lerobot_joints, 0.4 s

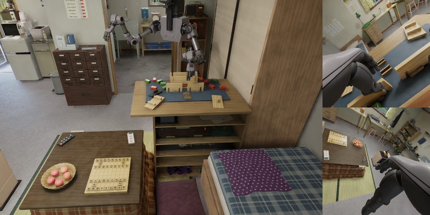R joints 58 26 95 27 -115 2, 593 -425 392, 0 0 -100, 100 0 0, 96, tips 15 -12 123, 26 105 124, 5 106 125, -16 106 122, -40 102 103. L joints 12 35 105 13 -80 38, 535 489 138, 10 0 -100, -85 -52 -8, 32, tips 15 -23 125, 23 -71 125, 5 -70 125, -11 -40 66, -27 -38 59. Torso joints 782. Base. Camera 2129 1309 914, -69 -49 -52, -57 82 -1
{"right_j1.pos": 57.6, "right_j2.pos": 26.3, "right_j3.pos": 94.9, "right_j4.pos": 27.2, "right_j5.pos": -114.9, "right_j6.pos": 2.4, "right_grip.pos": 100, "right_thumb_x.pos": 15.0, "right_thumb_y.pos": -12.1, "right_thumb_z.pos": 123.1, "right_index_x.pos": 25.9, "right_index_y.pos": 105.4, "right_index_z.pos": 124.4, "right_middle_x.pos": 5.0, "right_middle_y.pos": 106.3, "right_middle_z.pos": 125.3, "right_ring_x.pos": -16.1, "right_ring_y.pos": 106.2, "right_ring_z.pos": 121.7, "right_little_x.pos": -39.7, "right_little_y.pos": 102.0, "right_little_z.pos": 103.2, "left_j1.pos": 12.3, "left_j2.pos": 34.6, "left_j3.pos": 104.8, "left_j4.pos": 13.5, "left_j5.pos": -79.6, "left_j6.pos": 38.1, "left_grip.pos": 34, "left_thumb_x.pos": 15.0, "left_thumb_y.pos": -23.1, "left_thumb_z.pos": 124.8, "left_index_x.pos": 22.6, "left_index_y.pos": -70.6, "left_index_z.pos": 125.5, "left_middle_x.pos": 5.0, "left_middle_y.pos": -70.4, "left_middle_z.pos": 125.1, "left_ring_x.pos": -11.3, "left_ring_y.pos": -40.0, "left_ring_z.pos": 65.8, "left_little_x.pos": -27.0, "left_little_y.pos": -37.5, "left_little_z.pos": 59.2, "t1.pos": 782.1, "forward.pos": 0.0, "left.pos": 0.0, "turn_left.pos": 0.0}

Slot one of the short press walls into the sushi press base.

{"right_j1.pos": 57.6, "right_j2.pos": 26.3, "right_j3.pos": 94.8, "right_j4.pos": 27.2, "right_j5.pos": -114.9, "right_j6.pos": 2.3, "right_grip.pos": 100, "right_thumb_x.pos": 15.0, "right_thumb_y.pos": -12.0, "right_thumb_z.pos": 123.1, "right_index_x.pos": 25.9, "right_index_y.pos": 105.4, "right_index_z.pos": 124.4, "right_middle_x.pos": 5.0, "right_middle_y.pos": 106.3, "right_middle_z.pos": 125.3, "right_ring_x.pos": -16.1, "right_ring_y.pos": 106.2, "right_ring_z.pos": 121.8, "right_little_x.pos": -39.7, "right_little_y.pos": 102.0, "right_little_z.pos": 103.2, "left_j1.pos": 7.6, "left_j2.pos": 45.3, "left_j3.pos": 100.8, "left_j4.pos": 22.2, "left_j5.pos": -77.2, "left_j6.pos": 42.4, "left_grip.pos": 34, "left_thumb_x.pos": 15.1, "left_thumb_y.pos": -23.6, "left_thumb_z.pos": 124.8, "left_index_x.pos": 22.3, "left_index_y.pos": -70.2, "left_index_z.pos": 125.4, "left_middle_x.pos": 5.0, "left_middle_y.pos": -70.4, "left_middle_z.pos": 125.0, "left_ring_x.pos": -11.5, "left_ring_y.pos": -40.3, "left_ring_z.pos": 65.2, "left_little_x.pos": -26.9, "left_little_y.pos": -37.5, "left_little_z.pos": 59.3, "t1.pos": 782.1, "forward.pos": 0.1, "left.pos": 0.2, "turn_left.pos": 0.0}
